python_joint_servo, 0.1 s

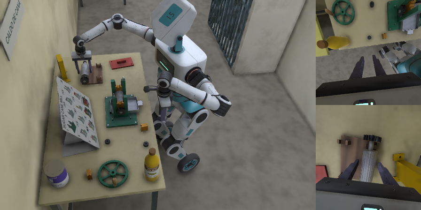R joints 107 57 -119 69 -76 79 -60, 523 -466 849, 0 0 -100, 93 -36 0, 74. L joints 141 65 -108 107 -61 110 24, 360 330 1085, 0 0 -100, -35 -94 0, 32. Torso joints 292. Base. Camera 919 1160 2251, -36 -57 -73, -86 50 4
right.servo_j([1.859, 0.996, -2.082, 1.209, -1.326, 1.381, -1.055])
right.gripper.move(0.074)
left.servo_j([2.461, 1.127, -1.888, 1.871, -1.058, 1.927, 0.423])
left.gripper.move(0.032)
torso.move(0.292)
base.move(0.000, 0.000, 0.000)

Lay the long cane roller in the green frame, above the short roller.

right.servo_j([1.849, 0.994, -2.082, 1.209, -1.327, 1.370, -1.053])
